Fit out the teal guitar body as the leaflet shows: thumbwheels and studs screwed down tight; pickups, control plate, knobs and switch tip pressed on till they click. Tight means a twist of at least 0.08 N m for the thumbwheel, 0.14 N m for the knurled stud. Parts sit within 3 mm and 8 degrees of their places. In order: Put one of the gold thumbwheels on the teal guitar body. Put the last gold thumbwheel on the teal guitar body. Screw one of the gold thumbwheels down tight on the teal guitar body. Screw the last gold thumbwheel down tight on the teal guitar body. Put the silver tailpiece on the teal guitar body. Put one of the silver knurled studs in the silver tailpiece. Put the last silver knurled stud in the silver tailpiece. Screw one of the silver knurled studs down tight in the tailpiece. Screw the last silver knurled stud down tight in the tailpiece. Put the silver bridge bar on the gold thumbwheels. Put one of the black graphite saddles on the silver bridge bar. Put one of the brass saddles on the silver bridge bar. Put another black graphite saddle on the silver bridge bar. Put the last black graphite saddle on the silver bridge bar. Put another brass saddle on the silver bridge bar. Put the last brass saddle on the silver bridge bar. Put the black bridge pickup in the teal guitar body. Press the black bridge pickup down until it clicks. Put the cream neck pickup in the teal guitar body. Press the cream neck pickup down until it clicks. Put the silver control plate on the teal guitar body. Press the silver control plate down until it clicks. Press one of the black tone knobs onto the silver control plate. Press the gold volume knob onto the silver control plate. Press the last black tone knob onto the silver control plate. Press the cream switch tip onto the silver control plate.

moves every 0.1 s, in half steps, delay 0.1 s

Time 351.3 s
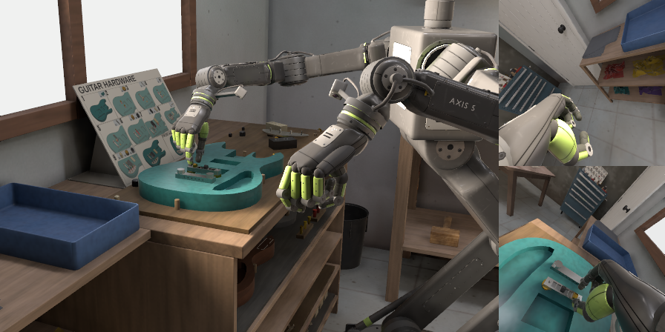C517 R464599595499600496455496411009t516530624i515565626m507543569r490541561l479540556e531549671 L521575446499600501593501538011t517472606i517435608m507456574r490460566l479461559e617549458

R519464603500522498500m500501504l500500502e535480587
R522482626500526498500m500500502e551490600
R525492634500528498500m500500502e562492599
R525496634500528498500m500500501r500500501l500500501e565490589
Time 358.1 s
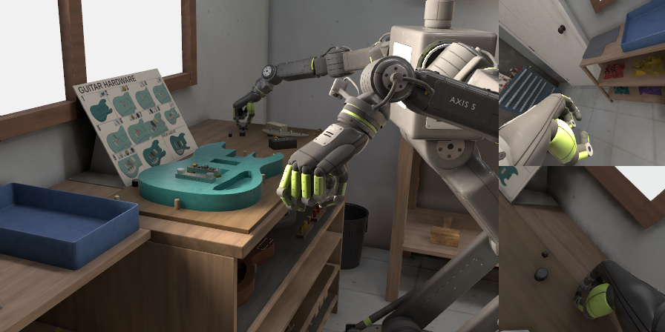C517 R494617762501600500401501511000t515536624i516557625m507544570r490540563l479539557e573551716 L521575446499600500593501538011t517472606i517435608m507456574r490460566l479461559e617549458

hold
Rm500500497r500500497l500500498
R500492500
R500486500
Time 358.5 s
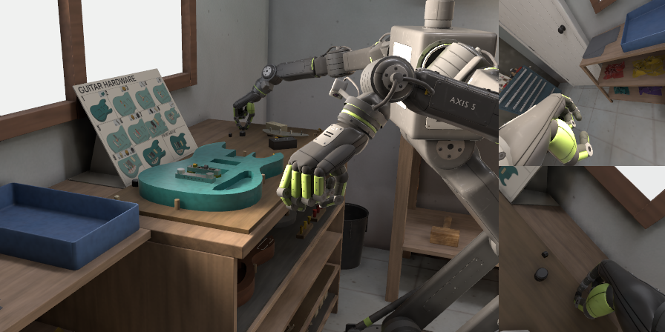C517 R494617762501600500401501511000t515536624i516557625m507544566r491540559l479540554e573550716 L521575446499600500593501538011t517472606i517435608m507456574r490460566l479461559e617549458

R502474500t502511496m500500497r500501498l500501498
R502462498
R502444498
R501430494500498500500i502489496m500501498r499501499l500501499e519466513
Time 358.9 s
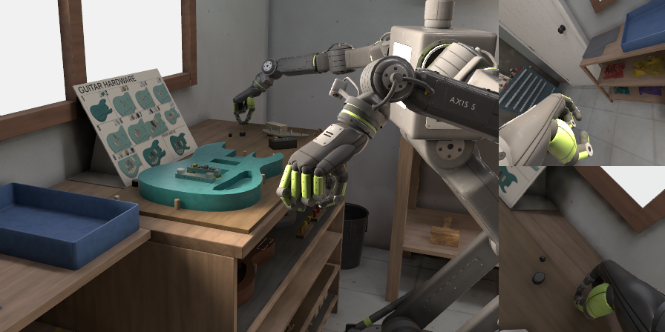C517 R494609762501600500401501511000t515536624i516556625m507544564r491541557l479541552e576547717 L521575446499600500593501538011t517472606i517435608m507456574r490460566l479461559e617549458

R497422475500494500500e524458515
R495426449500490500500e536468515
R493444414500484500500r500502499e540480515
R489464388498478500500e535484511
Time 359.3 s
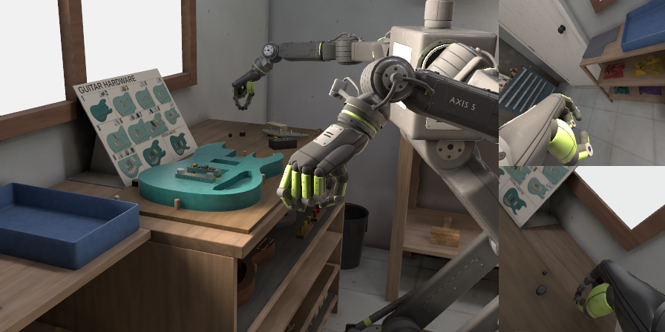C517 R492594751500600501400500503000t515536623i516556625m507545562r490542556l478542551e584540721 L522575446499600500593501538011t517472606i517435608m507456574r490460566l479461559e617549458

R487482371498474500500
R485494365498472500500
R486498363498472500500
R485498365498472502500
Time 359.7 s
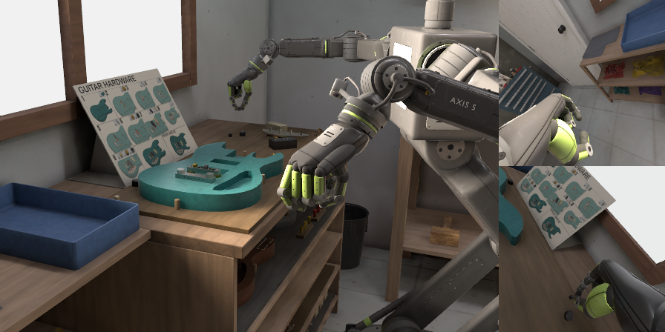C517 R489592723500600500401500483000t515536623i516556625m507545562r490543556l478542551e587539721 L522575446499600500593501538011t517472606i517435608m507456574r490460566l479461559e617549458

R485500365498472502500
R485500365498472500500
R485498365498472500500
R485498365498472500500e452508484
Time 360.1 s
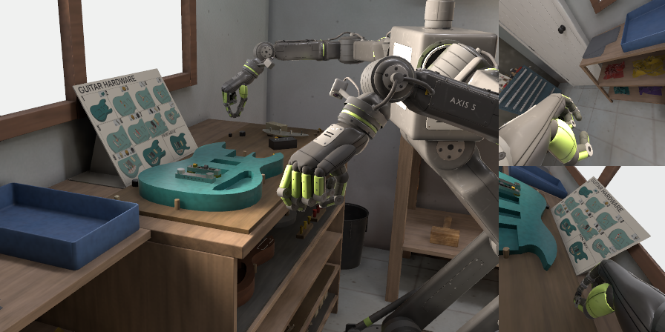C517 R486592693500600499407500463000t515536623i516556625m507545562r490543556l478542551e581541720 L522575446499600500593501538011t517472606i517435608m507456574r490460566l479461559e617549458

R485500365498474502500e450504481
R485498367498474502500
R487498367498472502500
R487498367500472502500
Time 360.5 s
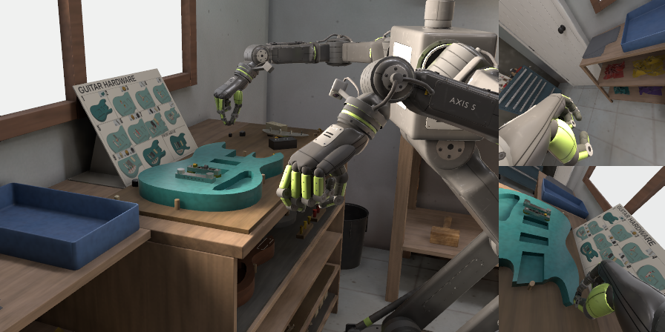C517 R482592664500600497416498445000t515536623i516556625m507545562r490543556l478542551e568543715 L521575446499600500593501538011t517472606i517435608m507456574r490460566l479461559e617549458

R487500367500472500500
R485498367498474502500e426508448
R485498367498474502500
R487498367500472502500
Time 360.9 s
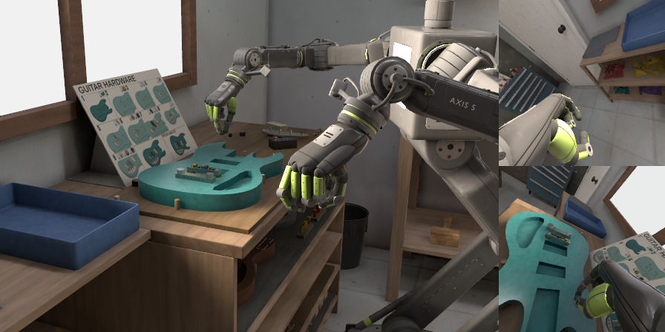C517 R479592635500600497429497429000t515536623i516556625m507545562r490543556l478542551e552545703 L521575446499600500593501538011t517472606i517435608m507456574r490460566l479461559e617549458

R487498367500472502500
R487498367498474502500e434508417
R489502369498474502500e437504409
R488510375500474502500e448508406
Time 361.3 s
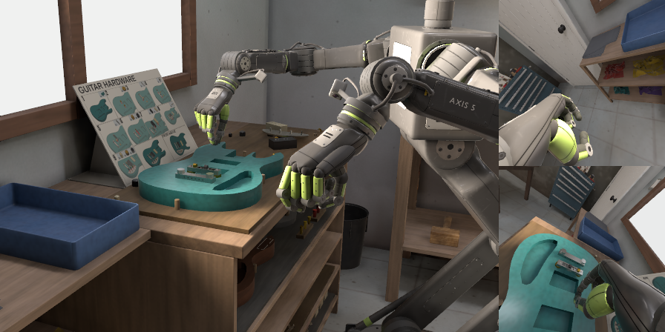C517 R475593605500600496445497416000t515536623i516556625m507545562r490543556l478542551e537547685 L521575446499600500593501538011t517472606i517435608m507456574r490460566l479461559e617549458

R492522404500480502500e462514420
R496530437498486502500
R498528471 L503496504
R499518492
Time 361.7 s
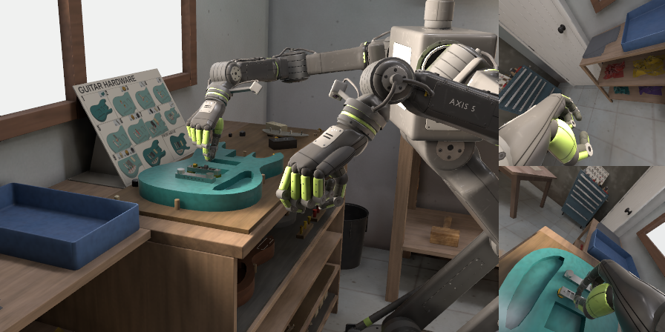C517 R474599590500600496455496411000t515536623i516556625m507545562r490543556l478542551e531550672 L521575446499600501593501538011t517472606i517435608m507456574r490460566l479461559e617549458

R502508502500500502500
hold
R502498502
hold
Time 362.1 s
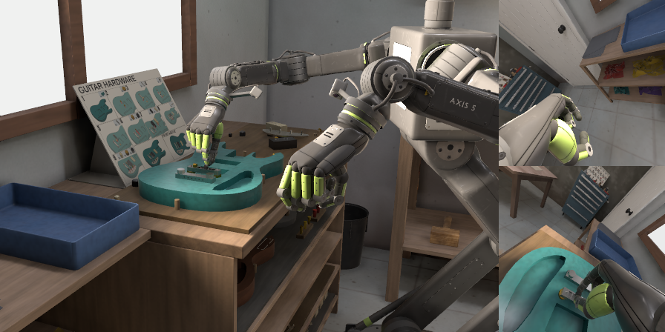C517 R474600589499600496455496411000t515536623i516556625m507545562r490543556l478542551e531551672 L521575446499600501593501538011t517472606i517435608m507456574r490460566l479461559e617549458

hold
hold
hold
R503498504
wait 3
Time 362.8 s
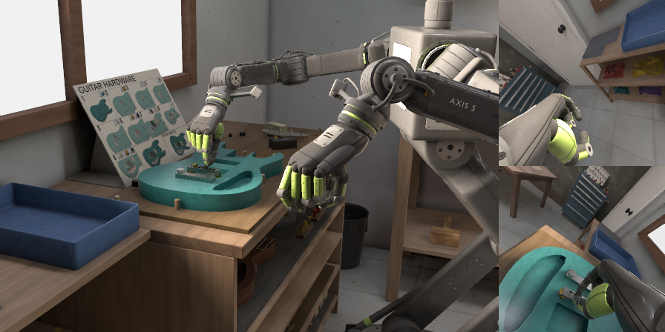C517 R474600590499600496455496411000t515536623i516556625m507545562r490543556l478542551e532551672 L521575446499600500593501538011t517472606i517435608m507456574r490460566l479461559e617549458

hold
R502500502
R502504502
R502504502
R502504500
R502504500
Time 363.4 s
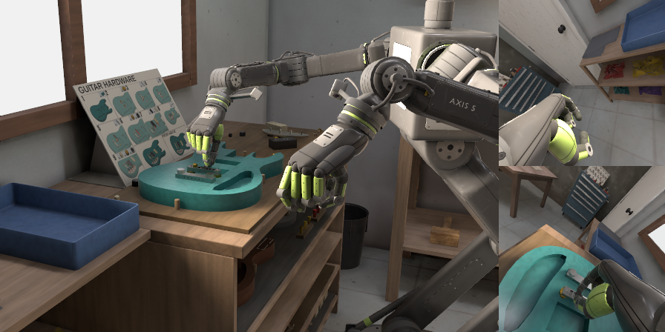C517 R474601590499600496455496411000t515536623i516556625m507545562r490543556l478542551e532552672 L521575446499600500593501538011t517472606i517435608m507456574r490460566l479461559e617549458

R502504502
R502504502
R502504502
R502504502
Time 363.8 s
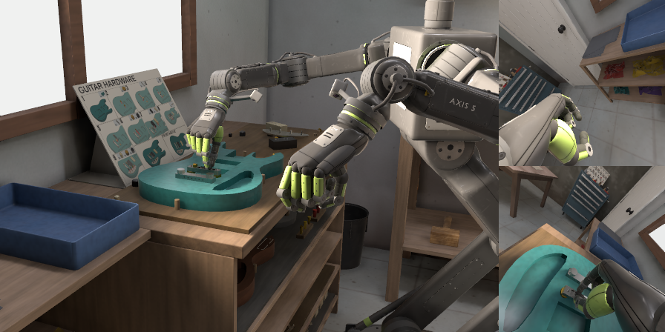C517 R474603590499600496455496411000t515536623i516556625m507545562r490543556l478542551e532552672 L521575446499600500593501538011t517472606i517435608m507456574r490460566l479461559e617549458

hold
hold
hold
Rt501506498i501494498
R502496502t500499500i500499500
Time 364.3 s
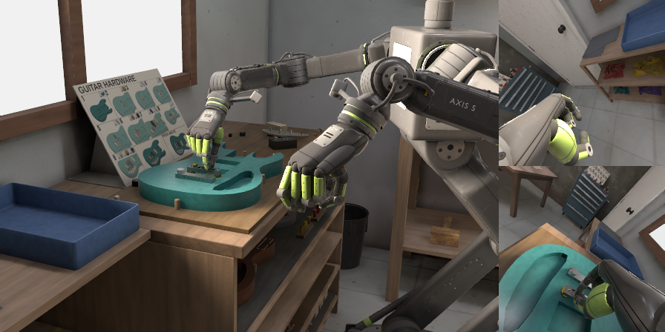C517 R474603590499600496455496411000t515536623i516556625m507545562r490543556l478542551e532552672 L521575446499600500593501538011t517472606i517435608m507456574r490460566l479461559e617549458

Rt500498500i500502500
Rt500497500i500503500
hold
hold
